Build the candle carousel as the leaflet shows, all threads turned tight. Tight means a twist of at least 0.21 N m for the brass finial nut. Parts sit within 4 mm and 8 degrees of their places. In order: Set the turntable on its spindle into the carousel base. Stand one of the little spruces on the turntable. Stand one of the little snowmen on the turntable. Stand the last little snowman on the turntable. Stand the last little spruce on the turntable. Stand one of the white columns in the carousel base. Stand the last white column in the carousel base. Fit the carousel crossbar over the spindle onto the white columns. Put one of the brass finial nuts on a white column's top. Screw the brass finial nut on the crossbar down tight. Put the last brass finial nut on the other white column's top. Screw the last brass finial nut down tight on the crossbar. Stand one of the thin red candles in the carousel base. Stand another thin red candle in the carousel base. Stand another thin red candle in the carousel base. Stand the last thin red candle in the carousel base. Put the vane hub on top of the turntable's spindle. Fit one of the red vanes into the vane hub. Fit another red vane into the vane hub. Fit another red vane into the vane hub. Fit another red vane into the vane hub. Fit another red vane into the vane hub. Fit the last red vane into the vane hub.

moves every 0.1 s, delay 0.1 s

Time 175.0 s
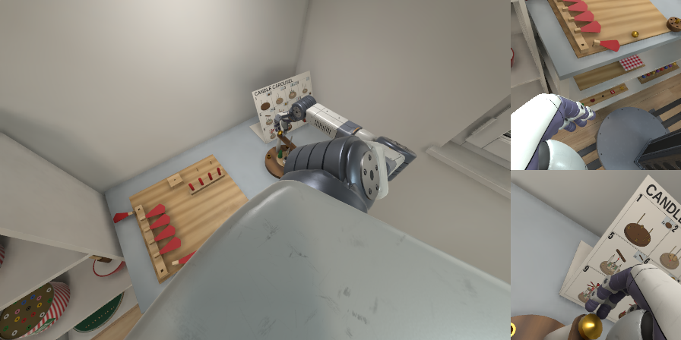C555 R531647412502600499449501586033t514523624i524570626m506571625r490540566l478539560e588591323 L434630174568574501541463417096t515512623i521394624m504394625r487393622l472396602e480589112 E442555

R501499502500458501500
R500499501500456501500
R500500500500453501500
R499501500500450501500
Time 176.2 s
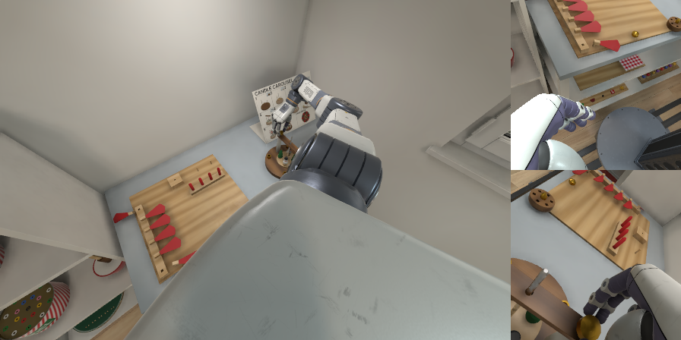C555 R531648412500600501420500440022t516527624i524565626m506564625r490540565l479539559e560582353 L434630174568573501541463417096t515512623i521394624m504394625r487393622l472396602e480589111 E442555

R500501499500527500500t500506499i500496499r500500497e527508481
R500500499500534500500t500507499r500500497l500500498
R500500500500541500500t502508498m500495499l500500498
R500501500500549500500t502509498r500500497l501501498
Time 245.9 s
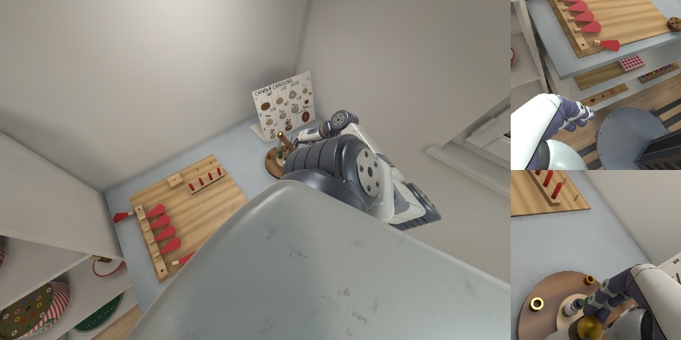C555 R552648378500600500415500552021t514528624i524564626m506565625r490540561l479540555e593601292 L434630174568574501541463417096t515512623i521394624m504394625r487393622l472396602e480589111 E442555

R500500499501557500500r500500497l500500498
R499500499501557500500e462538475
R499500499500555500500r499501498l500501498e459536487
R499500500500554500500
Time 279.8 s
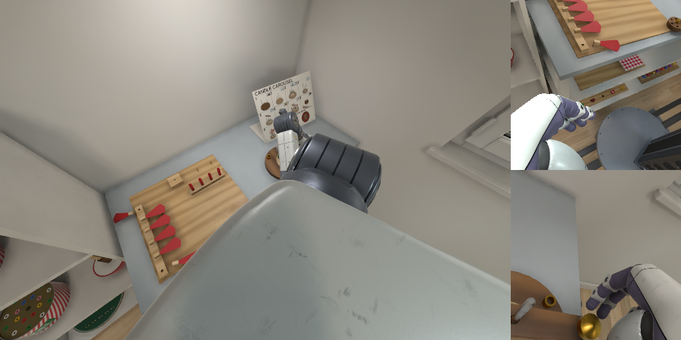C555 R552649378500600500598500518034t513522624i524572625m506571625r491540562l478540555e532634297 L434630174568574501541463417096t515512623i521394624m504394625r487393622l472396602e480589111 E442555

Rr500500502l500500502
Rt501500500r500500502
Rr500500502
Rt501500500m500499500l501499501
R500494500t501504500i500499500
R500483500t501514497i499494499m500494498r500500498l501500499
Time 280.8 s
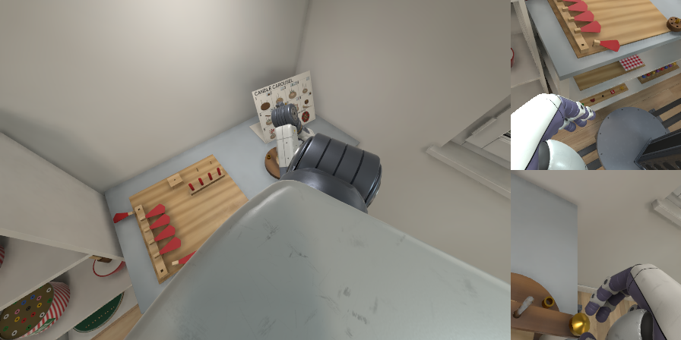C555 R547639378501600499597500524014t516535622i523564624m506565623r490541564l479540558e532634301 L434630174568574501541463417096t515512623i521394624m504394625r487393622l472396602e480589111 E442555

R439505498497473498500
R435512497496468498500m500502500
R436516497495464498500
R437519497495462497500e504501489
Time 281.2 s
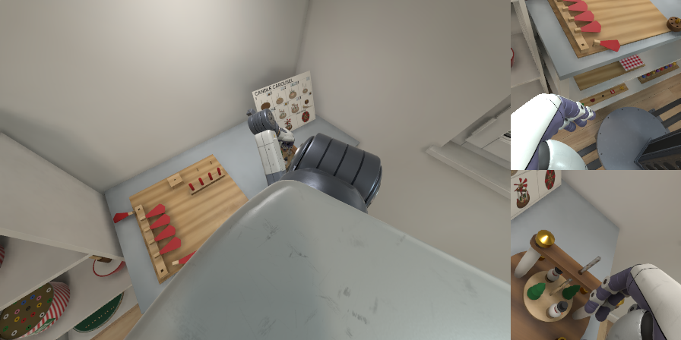C555 R523641377505600495580499559028t514525624i524568625m506568625r490540566l479539559e527635297 L434630174568574501541463417096t515512623i521394624m504394625r487393622l472396602e480589111 E442555

R437520497496460496500e507501493
R439520497497461496500e507500497
R438520497498461496500e511499505
R437520496499461495500e516496516
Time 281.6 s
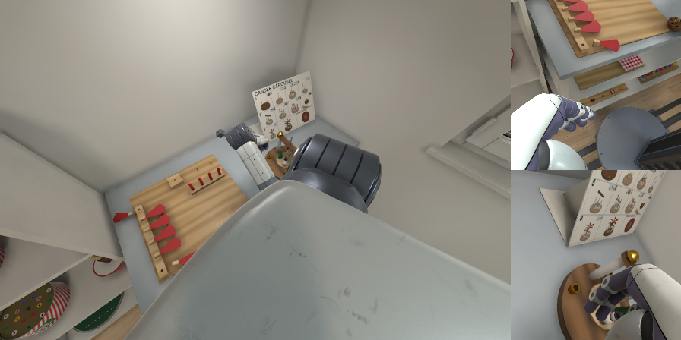C555 R498649375515599494537500593028t514525625i524568625m506568625r490540566l479539559e528635295 L434630174568574501541463417096t515512623i521394624m504394625r487393622l472396602e480589111 E442555

R436520496499462495500e509496520
R436519496500464496500e497497518
R436516496500469497500e487497516
R440513496501475497500
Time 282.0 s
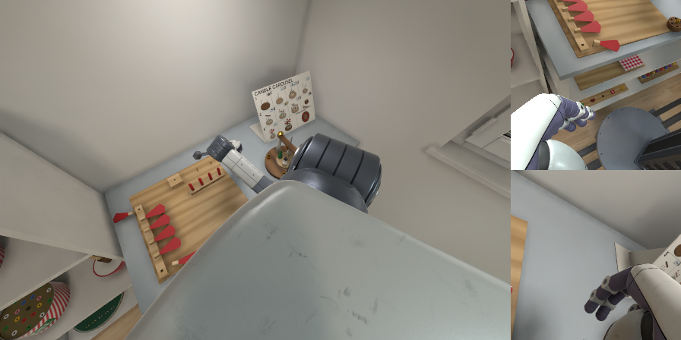C555 R471657373523597504485500599028t514525625i524568625m506568625r490540566l479539559e531634302 L434629174568574501541463417096t515512623i521394624m504394625r487393622l472396602e480588111 E442555

R451509497501482498500
R465505498500489500500
R480502500500495501500
hold
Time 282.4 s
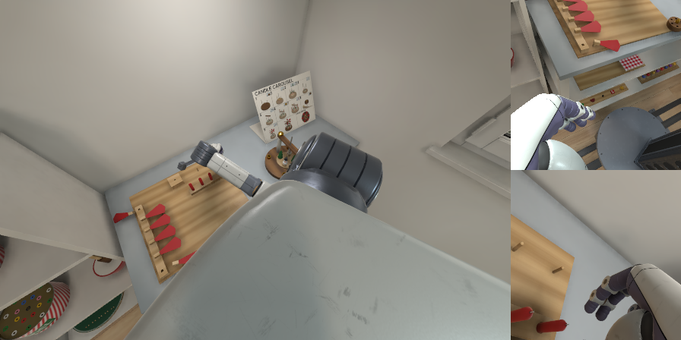C555 R453660373524597510463500593028t515525625i524568625m506568625r490540566l479539559e522632307 L434630174568574501541463417096t515512623i521394624m504394625r487393622l472396602e480589111 E442555

R499500500
R500500500500500500500
hold
R500503500
R501513500
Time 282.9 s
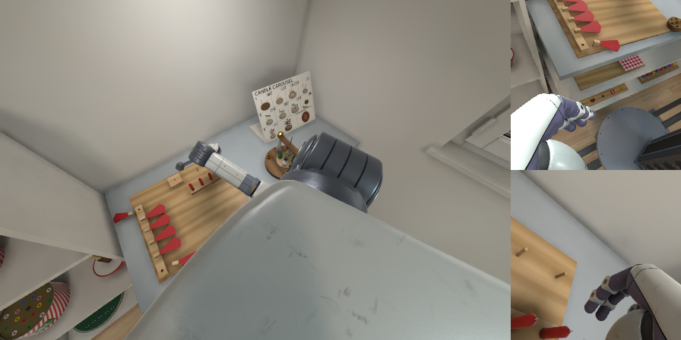C555 R452660373524597510463499593028t514525625i524568625m506568625r490540566l479539559e521632307 L434630174568574501541463417096t515512623i521394624m504394625r487393622l472396602e480589111 E442555

R501524500
R500531500
R500531500
R500526500
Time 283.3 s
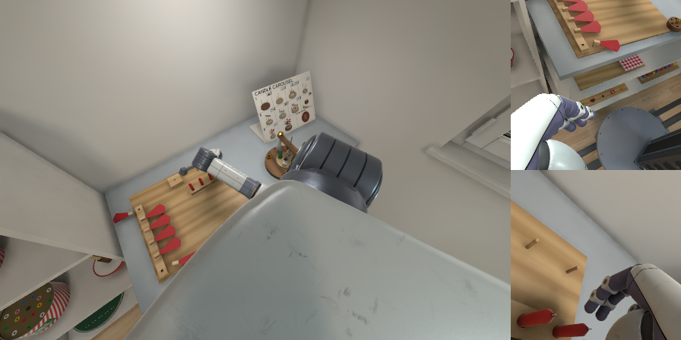C555 R452670373524597510463500593028t515525625i524568625m506568625r490540566l479539559e522633305 L434630174568574501541463417096t515512623i521394624m504394625r487393622l472396602e480589111 E442555

R500519500
R500510500
hold
hold
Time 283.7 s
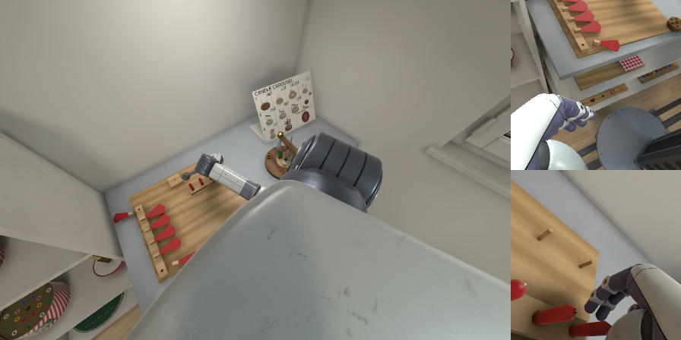C555 R452677373524597510463500593028t514525625i524568625m506568625r490540566l479539559e523633304 L434630174568574501541463417096t515512623i521394624m504394625r487393622l472396602e480589111 E442555

Rt501506500i500495500m500495500
hold
Rt500506500i500495500m500495500
Rt500505500i500494500m500495500
Rt500505500i500495500m500495500
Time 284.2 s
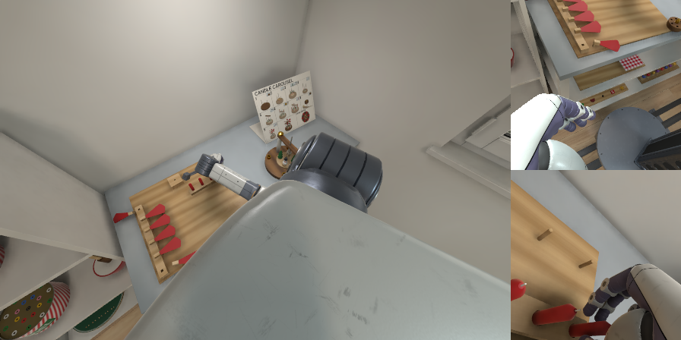C555 R452677373524597510463500593018t515531625i524564625m506564625r490540566l479539559e523633304 L434630174568574501541463417096t515512623i521394624m504394625r487393622l472396602e480589111 E442555

Rt500505500i500494500m500495500
Rt500505500i499494500m500495500
Rt500501500i499494500m500495500
Rt500503499i499498499m500499499
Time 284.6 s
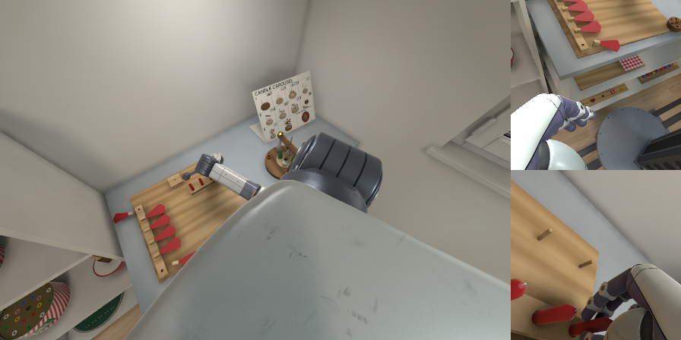C555 R452677373524597510463499593008t515535625i524558626m506559626r490540566l479539559e523633304 L434630174568574501541463417096t515512623i521394624m504394625r487393622l472396602e480589111 E442555

Rt501508497i499498498m500499498r500500498l500500498
Rr500500497
Rt501509498i500496499m500497499l500500497
Rt501507498r500500497
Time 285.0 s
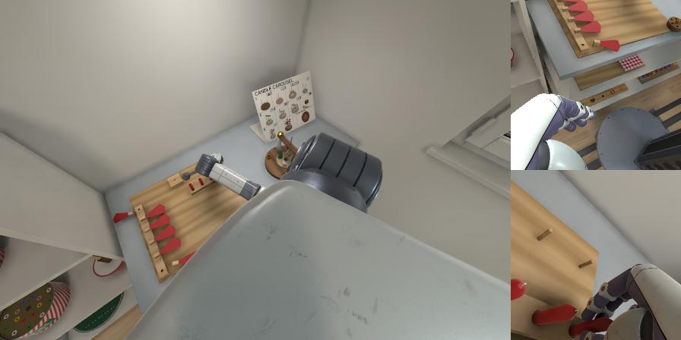C555 R452677373524597510463500593007t515536624i524558625m506558625r490540565l479539558e523633304 L434630174568574501541463417096t515512623i521394624m504394625r487393622l472396602e480589111 E442555

Ri499495499r500500497l501501498
Rr500500497l501501498
hold
R500493500r500501498l500500498
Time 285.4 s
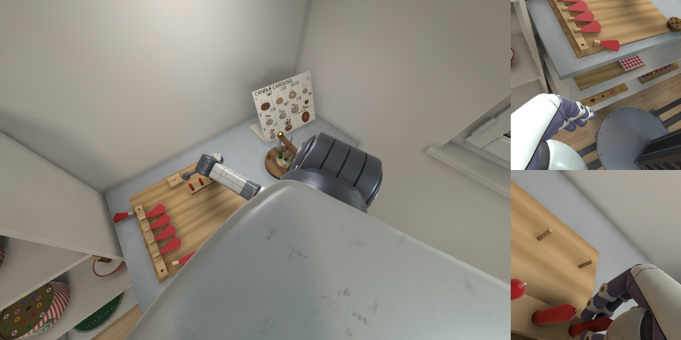C555 R452677373524597510463499593007t515536624i524557626m507558625r490540561l479540555e523633304 L434630174568574501541463417096t515512623i521394624m504394625r487393622l472396602e480589111 E442555

R500483500
R504476502
R510474504
R523476509500502500500
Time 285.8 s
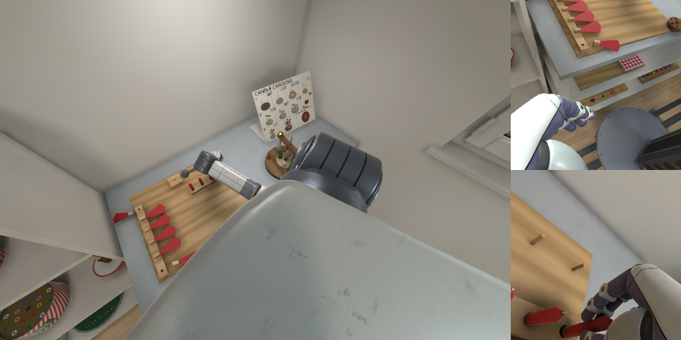C555 R453671373524597510463499593007t515536624i524557626m507558625r490541559l479540554e523633304 L434630174568574501541463417096t515512623i521394624m504394625r487393622l472396602e480589111 E442555

R537479515501505501500e525498507
R549483521501507501500
R555486523502508502500
R559489524502509502500
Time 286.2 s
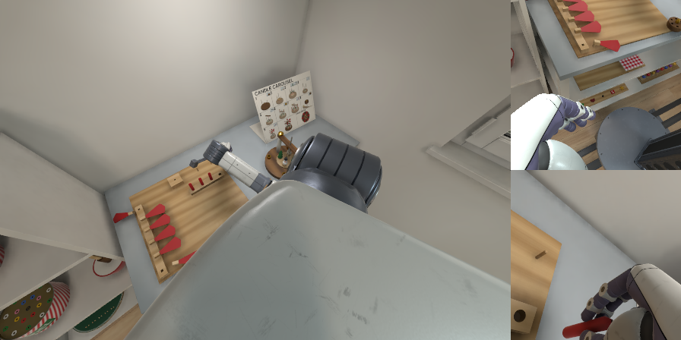C555 R469661380523597510470498595007t515536624i524557626m507558625r490541559l479540553e536632307 L434629174568574501541463417096t515512623i521394624m504394625r487393622l472396602e480589111 E442555

R560491525503510502500
R560493525503510501500
R559495525503510501500
R558498524503509501500
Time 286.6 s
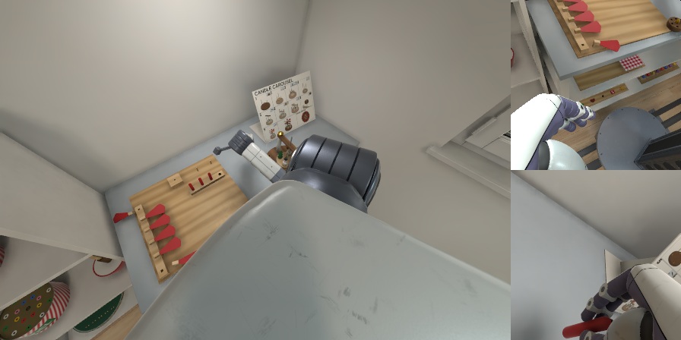C555 R491658389522597510481494598007t515536624i524557626m507558625r490541559l479540553e546630306 L434630174568574501541463417096t515512623i521394624m504394625r487393622l472396602e480589111 E442555

R554502523503508501500e527491497
R543507518502505500500
R530511513501503500500
R517516506
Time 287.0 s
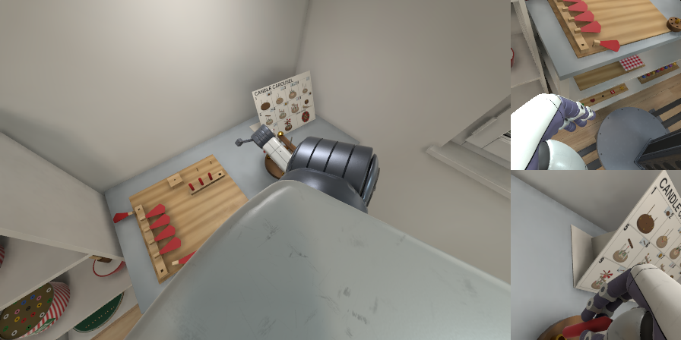C555 R513659398521597511492490599007t515536624i524557626m507558625r490541559l479540553e557627305 L434630174568574501541463417096t515512623i521394624m504394625r487393622l472396602e480589111 E442555

R506520502
R501517500
hold
hold
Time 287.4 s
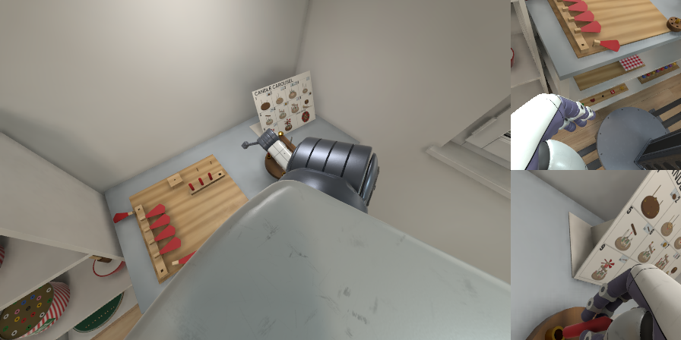C555 R517666400522597511493490599007t515536624i524557626m507558625r490541559l479540553e558627303 L434630174568574501541463417096t515512623i521394624m504394625r487393622l472396602e480589111 E442555

hold
R500502500
R501504500499501501500
R501505500
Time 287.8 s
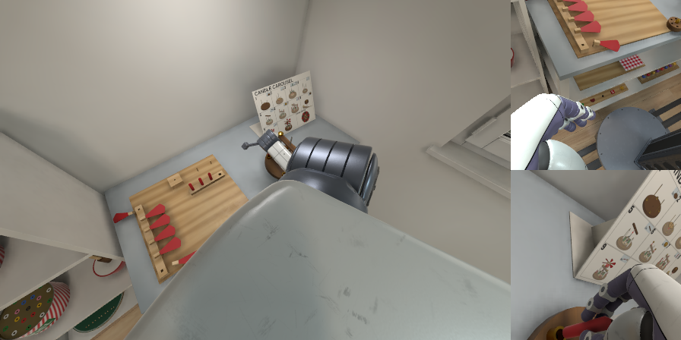C555 R517667400522597511493490599007t515536624i524557626m507558625r490541559l479540553e558627303 L434630174568574501541463417096t515512623i521394624m504394625r487393622l472396602e480589111 E442555

R501504501
R500504500
R500505500
R500506500
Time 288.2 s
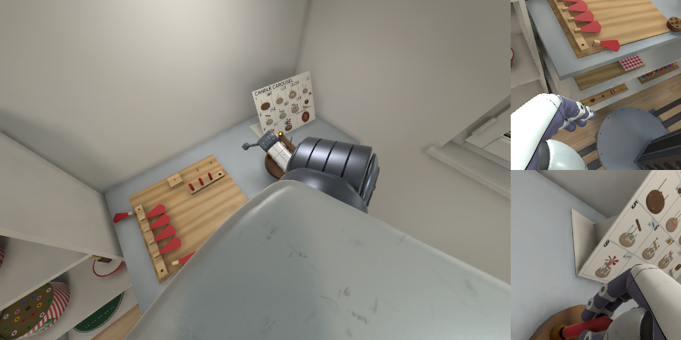C555 R517668400521597510494491599007t515536624i524557626m507558625r490541559l479540553e557627303 L434630174568574501541463417096t515512623i521394624m504394625r487393622l472396602e480589111 E442555

R500506500
R500504500
hold
hold
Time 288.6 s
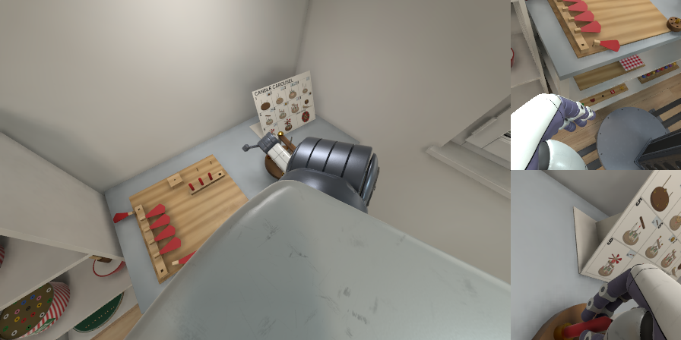C555 R518670400521597510494491599007t515536624i524557626m507558625r490541559l479540553e557627302 L434630174568574501541463417096t515512623i521394624m504394625r487393622l472396602e480589111 E442555

R499505500
R499509500
R499508499500500499500
hold
R500500500
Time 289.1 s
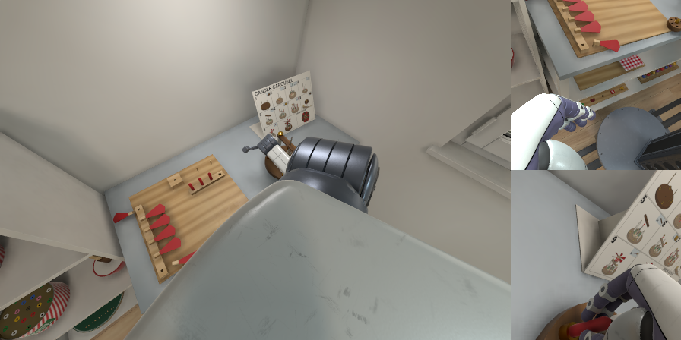C555 R517673400521597510494491599007t515536624i524557626m507558625r490541559l479540553e556628302 L434630174568574501541463417096t515512623i521394624m504394625r487393622l472396602e480589111 E442555

hold
hold
hold
Rt500505499i500497499
Rt500502500i500499500m500499500
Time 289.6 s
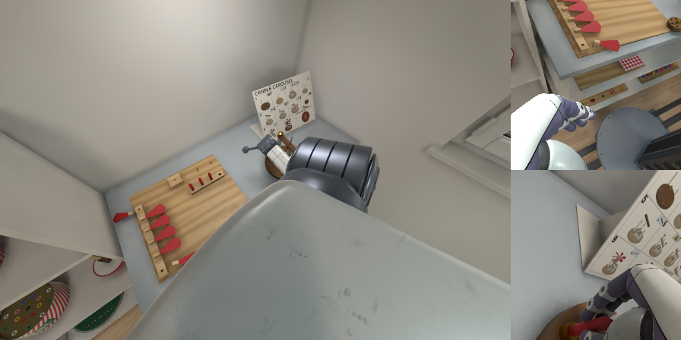C555 R517673400522597510494491599007t515536624i524557626m507558625r490541559l479540553e556628302 L434630174568574501541463417096t515512623i521394624m504394625r487393622l472396602e480589111 E442555

Rt500499500i500501500m500501500
Rt500497500i500504500m500504500
Rt500495500i500505500m500505500
Rt500491500i499511500m500510500r500500502l500500502
